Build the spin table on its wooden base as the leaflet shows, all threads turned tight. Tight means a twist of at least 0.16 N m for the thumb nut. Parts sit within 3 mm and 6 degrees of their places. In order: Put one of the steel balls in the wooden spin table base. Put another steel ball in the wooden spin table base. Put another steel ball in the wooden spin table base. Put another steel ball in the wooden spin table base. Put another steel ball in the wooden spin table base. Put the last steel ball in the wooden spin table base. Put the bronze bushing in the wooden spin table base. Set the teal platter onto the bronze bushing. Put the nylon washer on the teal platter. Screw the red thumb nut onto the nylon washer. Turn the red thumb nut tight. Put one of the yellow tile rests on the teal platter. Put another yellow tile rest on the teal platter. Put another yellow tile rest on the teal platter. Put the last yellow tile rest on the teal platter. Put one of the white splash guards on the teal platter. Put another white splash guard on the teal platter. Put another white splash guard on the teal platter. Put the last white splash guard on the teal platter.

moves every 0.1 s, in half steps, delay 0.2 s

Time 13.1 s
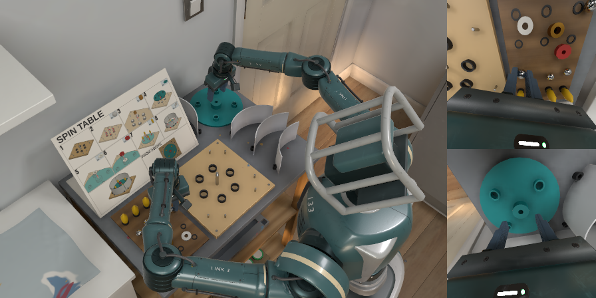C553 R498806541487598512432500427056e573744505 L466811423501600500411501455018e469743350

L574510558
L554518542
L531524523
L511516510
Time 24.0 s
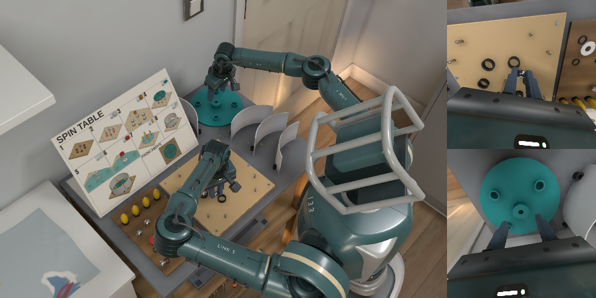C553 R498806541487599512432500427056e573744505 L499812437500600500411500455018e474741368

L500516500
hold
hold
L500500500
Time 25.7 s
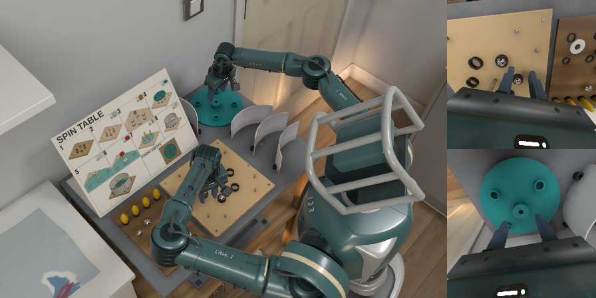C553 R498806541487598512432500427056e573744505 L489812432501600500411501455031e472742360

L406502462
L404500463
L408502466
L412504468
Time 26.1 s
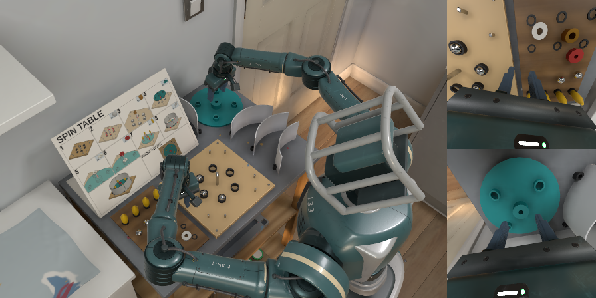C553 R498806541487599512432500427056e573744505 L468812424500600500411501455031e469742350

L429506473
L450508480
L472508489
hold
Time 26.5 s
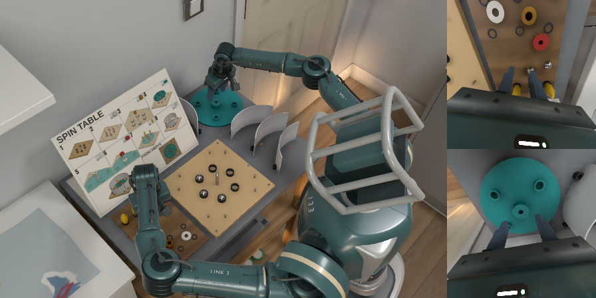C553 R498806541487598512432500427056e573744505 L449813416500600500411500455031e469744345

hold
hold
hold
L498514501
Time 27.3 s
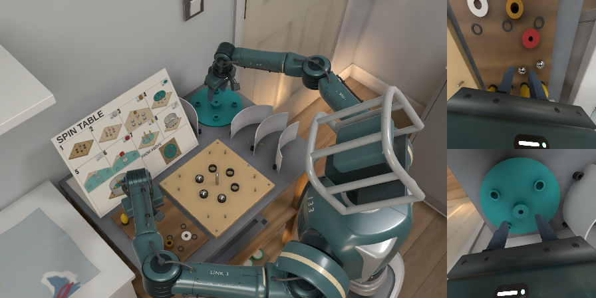C553 R498806541487598512431500427056e573744505 L445817415500600500411500455031e469747345

Le503500501
hold
L500500500500500500469
hold
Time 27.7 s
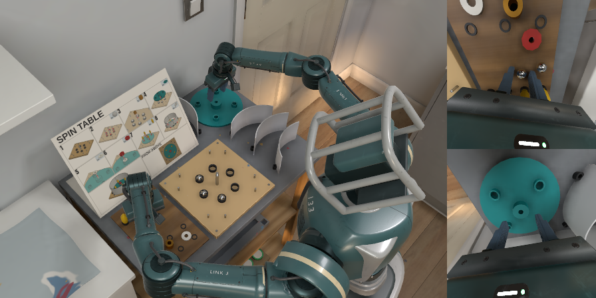C553 R498806541487598512432500427056e573744505 L445821415500600500411500455031e469748345

hold
hold
L501496502
L503476505
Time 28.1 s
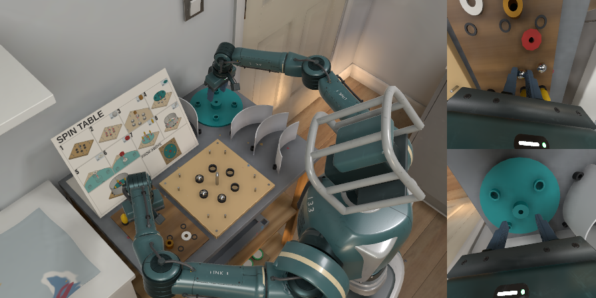C553 R498806541487598512432500427056e573744505 L445821414500600500411500455018e469748345

L509454511
L531448530
L552454553e506472536
L566470567e509480556
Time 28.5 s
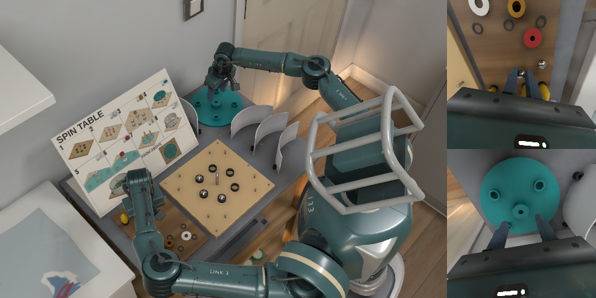C553 R498806541487598512432500427056e573744505 L446815416500600500411500455018e469746346

L573490575e513490563
L575500576
L574500577
L575500578
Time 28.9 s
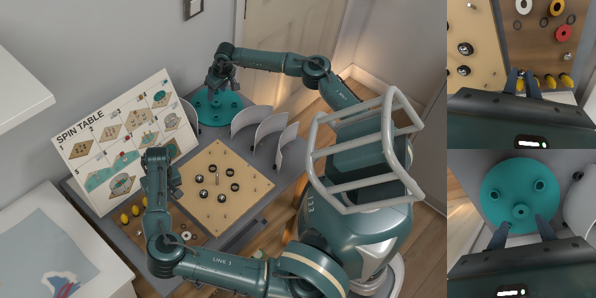C553 R498806541487598512431500427056e573744505 L460809430500600500411500455018e471741357

L575500576
L575500576e537502574
L574502577e544502578
L569510573e547508572
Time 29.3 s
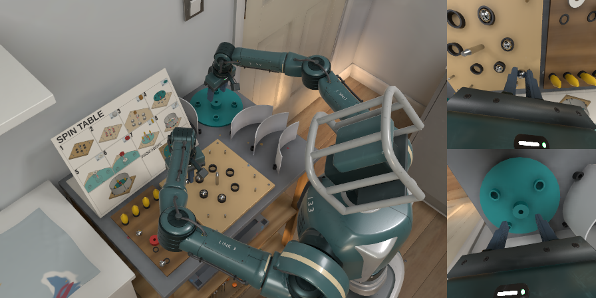C553 R498806541487598512431500427056e573744505 L477809447500600500411500455018e476743373

L562520562e546512563
L543526542e534516543
L520530521
L505530508
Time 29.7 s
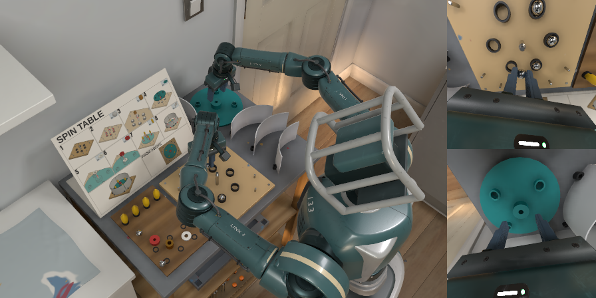C553 R498806541487598512431500427056e573744505 L492811463500600500411500455018e487744389

L501524502
L500512500
hold
hold
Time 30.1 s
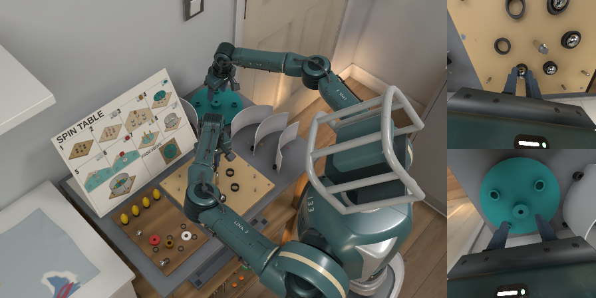C553 R498806541487598512432500427056e573743505 L495817466500600500411500455018e489748392

L500500500500500500513
hold
hold
hold
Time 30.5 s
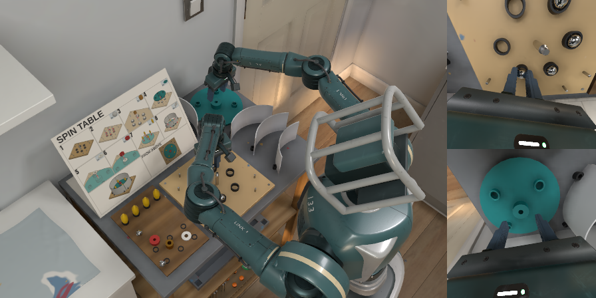C553 R498806541487598512432500427056e573743505 L495817466500600500411500455023e489748392

L499496498
L496480493
L487466487
L466470465
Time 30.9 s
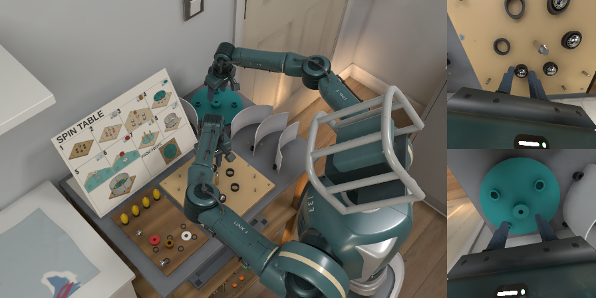C553 R498806541487598512432500427056e573743505 L495817466500600500411500455031e489748392

L447480441
L434490428e452482431
L433496426
L433500426
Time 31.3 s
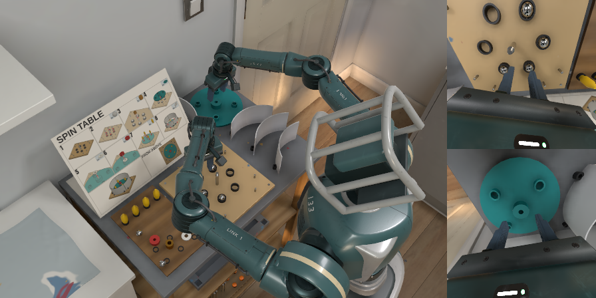C553 R498806541487598512432500427056e573743505 L486811456500600500411500455031e483745384

L433502426
L431502427
L433500426e478494431
L433500426e483490435
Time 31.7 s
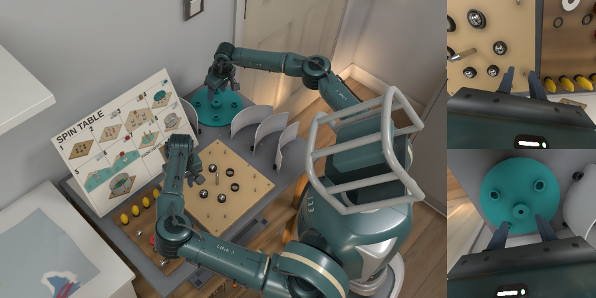C553 R498806541487598512432500427056e573744505 L471811439500600501411500455031e474743367

L431500427
L433500426
L434500428
L435504430
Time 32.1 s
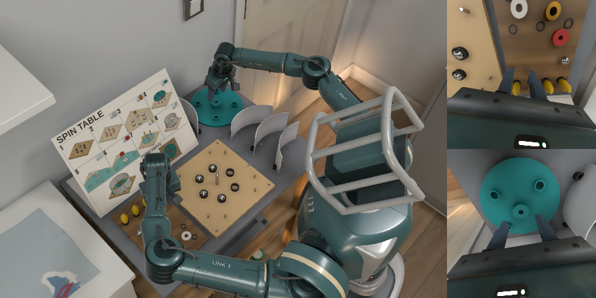C553 R498806541487599512432500427056e573744505 L456811423500600500411500455031e470742352

L442508437
L461514456e499502472
L477518474
L491512489
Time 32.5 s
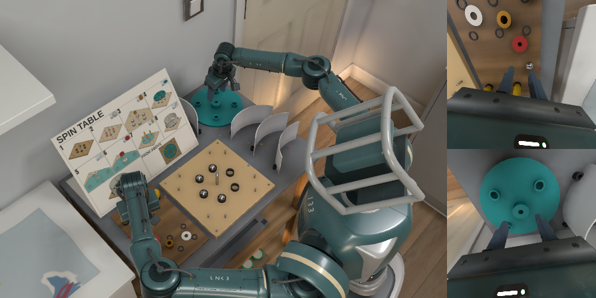C553 R498806541487598512432500427056e573744505 L442812408500600500411500455031e469744340

L498506497
hold
hold
L500514500
L500526500
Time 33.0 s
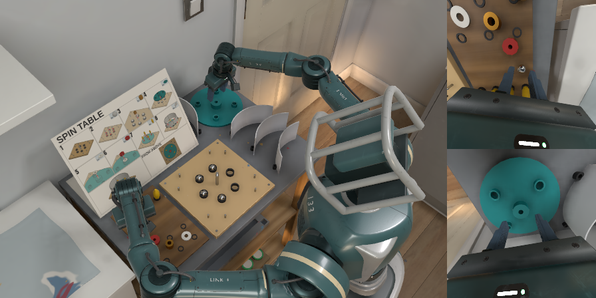C553 R498806541487598512431500427056e573744505 L440814406500600500411500455031e469745338

L500528500
L500522500
L500512500
L500504500
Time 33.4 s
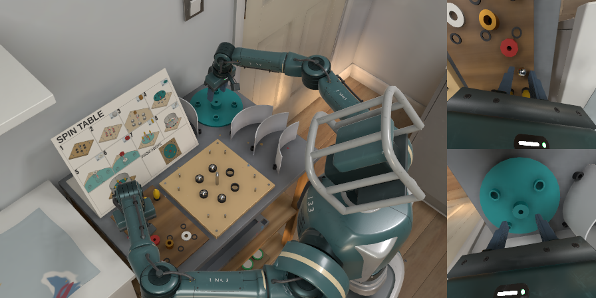C553 R498806541487598512432500427056e573744505 L441819406500600500411500455031e469747338

hold
L500500500500500500469
hold
hold
hold
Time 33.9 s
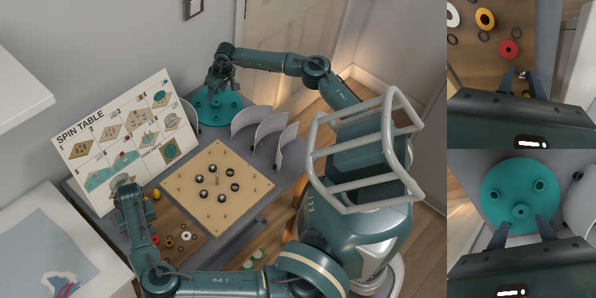C553 R498806541487598512432500427056e573744505 L441821406500600500411500455030e469747338

hold
hold
L501486502
L505464504
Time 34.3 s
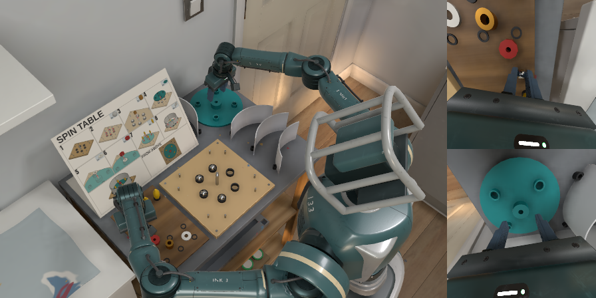C553 R498806541487598512432500427056e573744505 L441821406500600500411500455018e469747338

L525450513
L553448528e501472506
L576460542e502470522
L588482551
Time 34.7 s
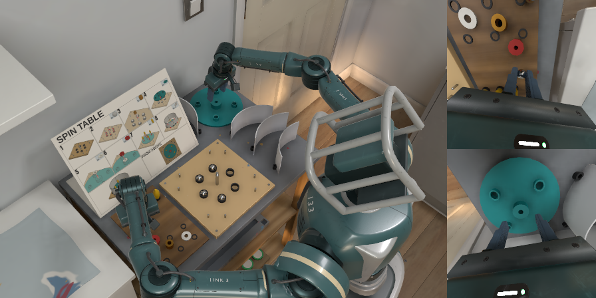C553 R498806541487598512432500427056e573744505 L444813408500600500411500455018e469745338

L592496553
L595500554
L595502554
L595502554e509492556
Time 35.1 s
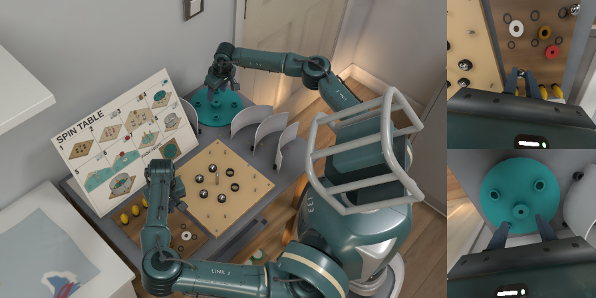C553 R498806541487599512431500427056e573744505 L464808419500600500411500455018e469741344

L594500552
L594498552
L595500554
L595500554
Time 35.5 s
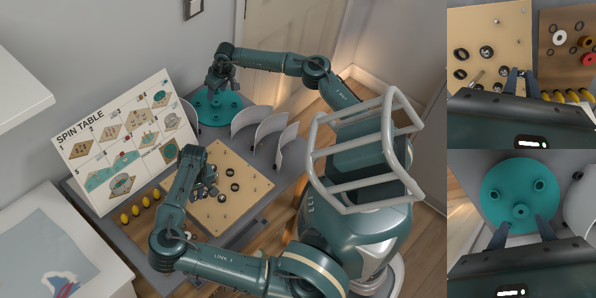C553 R498806541487598512431500427056e573744505 L485809432500600500411500455018e471739357

L590506550e530502571
L585514549e534504570
L565522537e528510553
L539530521e517516532
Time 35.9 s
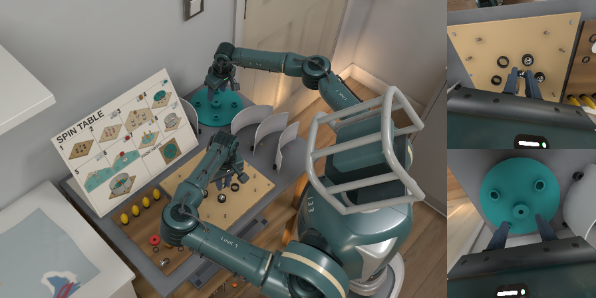C553 R498806541487598512431500427056e573744505 L506809443500600500411500455018e477740373

L517532508e508520516
L504526502e503514505
L501518502
L498506501
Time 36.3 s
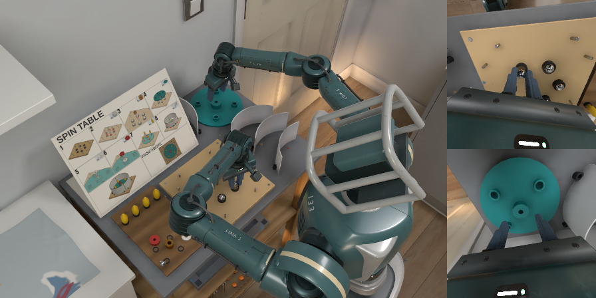C553 R498805541487598512431500427056e573743505 L514816448501600500411501455018e481743382

hold
hold
hold
L500500500500500500513
hold
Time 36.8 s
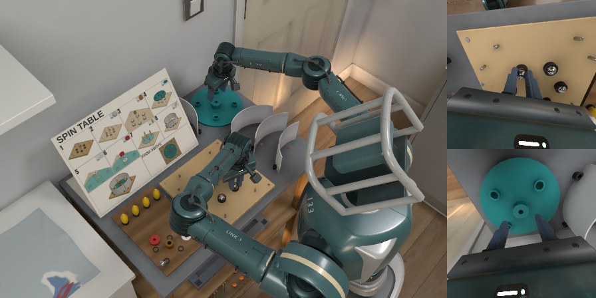C553 R498806541487598512431500427056e573744505 L513817448501600500411501455018e481744382

hold
hold
L498490497
L492472491
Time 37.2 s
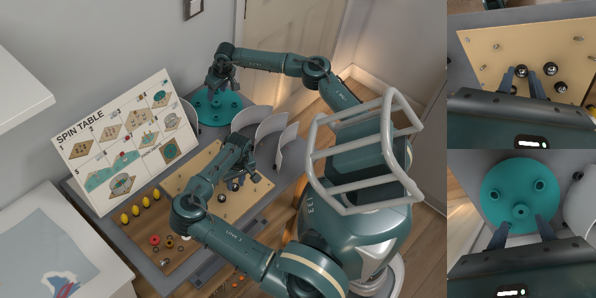C553 R498806541487598512431500427056e573744505 L513817448501600500411501455031e481744382

L478464472
L456474445
L440486427e460488417
L434496421e464488412
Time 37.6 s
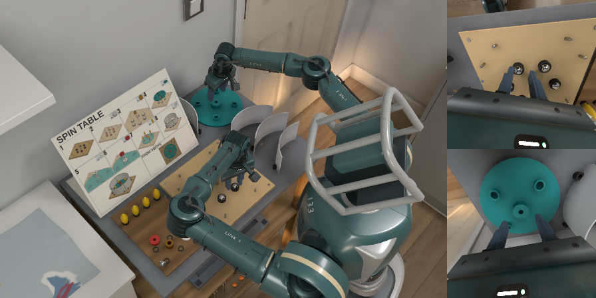C553 R498806541487598512432500427056e573744505 L511812445501600500411501455031e479742378

L434500421e470492406
L435502418e478498408
L433500419e484498406
L433498419e490500405
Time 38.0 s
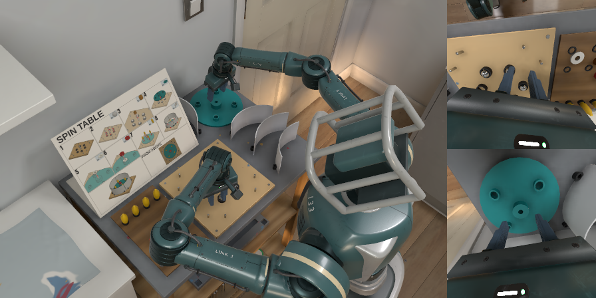C553 R498806541487598512432500427056e573743505 L497811428501600501411501455031e471739358

L435500418e496502403
L433502419e503502411
L433500419e509504412
L434500421e514504416
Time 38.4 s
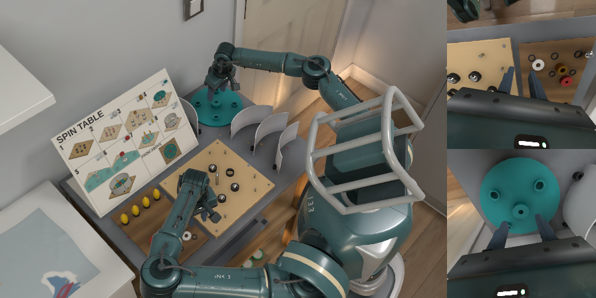C553 R498806541487598512432500427056e573744505 L483811409501600501411501455031e469740337

L437502421e518504423
L440506427e519510432
L450510439e517512447
L467518459e511506469
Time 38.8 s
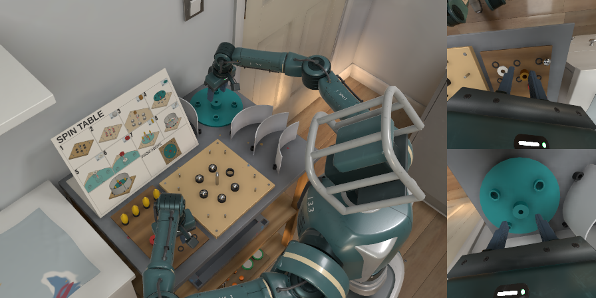C553 R498806541487598512432500427056e573744505 L468811391501600501411501455031e472740318

L483518480
R500500500
hold
hold
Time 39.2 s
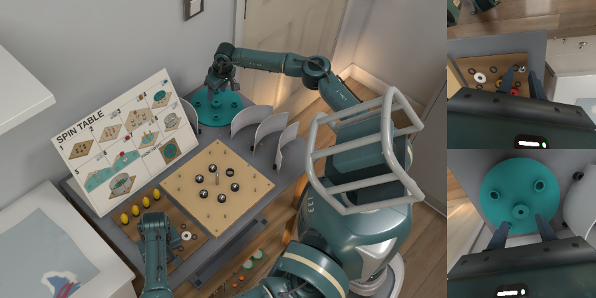C553 R498806541487599512432500427056e573744505 L460814382501600500411501455031e475742310

hold
L500514500
L501528502
L501528502
L500522500
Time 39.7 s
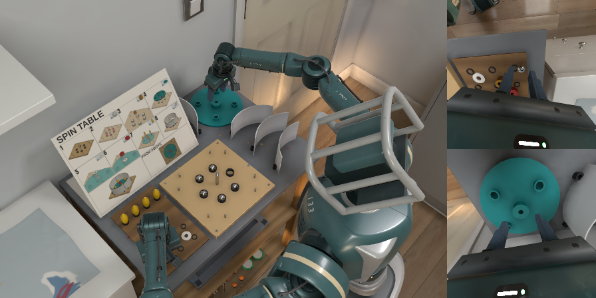C553 R498806541487598512432500427056e573744505 L460815381500600500411500455031e475743310

L500514500
L500504500
hold
L500498500500500500469
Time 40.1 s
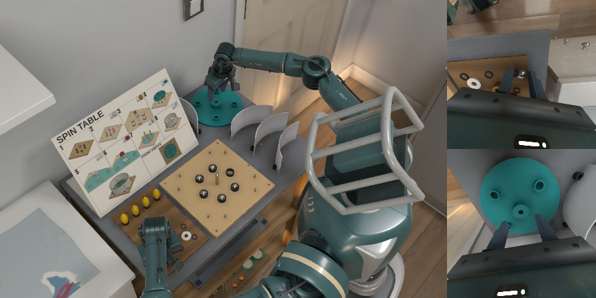C553 R498806541487598512431500427056e573744505 L460820382500600500411500455031e474745311

L500500500
hold
hold
hold
hold
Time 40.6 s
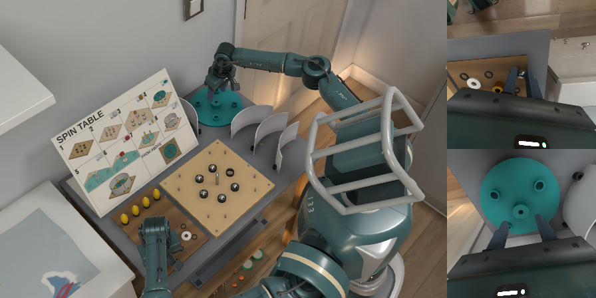C553 R498806541487598512431500427056e573744505 L460820381500600500411500455019e474745311

L500496500
L500476500
L501452502
L503426505
L507410512
